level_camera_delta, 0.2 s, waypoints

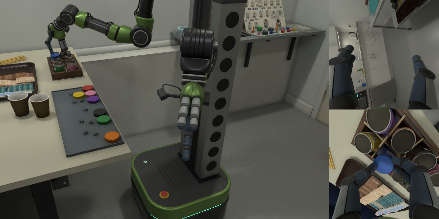R -548 467 1379, -21 97 8, 92 22 -32, 31, tips 0 -24 145, 12 24 146, -12 25 146. L 58 354 487, -14 45 -88, 7 89 45, 126, tips 0 75 145, 12 -74 147, -12 -74 147. Base. Camera 1306, 1 50 87, 100 -3 0

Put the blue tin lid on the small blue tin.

R500501503500500502485t500527488i500483495m500478493 L500500500 B500500500
